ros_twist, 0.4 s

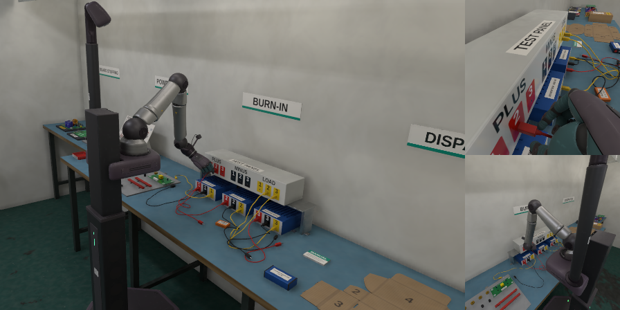R 536 19 171, 57 2 -82, 2 -100 -1, 8, tips 15 31 124, 15 64 125, 6 44 72, -10 41 63, -21 39 57. Base. Camera -728 -1516 887, 65 70 -29, 74 -67 5

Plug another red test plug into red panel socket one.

twist: {linear: {x: -0.091, y: -0.012, z: 0.050}, angular: {x: 0.00, y: 0.01, z: -0.11}}
gripper: {position: 0.015}
thumb: {thumb_x: 0.001, thumb_y: 0.003, thumb_z: -0.001}
index: {index_x: 0.000, index_y: -0.004, index_z: -0.001}
middle: {middle_x: 0.000, middle_y: 0.000, middle_z: 0.000}
ring: {ring_x: 0.000, ring_y: 0.000, ring_z: 0.000}
little: {little_x: 0.000, little_y: 0.000, little_z: 0.000}
cmd_vel: {linear: {x: -0.001, y: 0.000}, angular: {z: -0.001}}
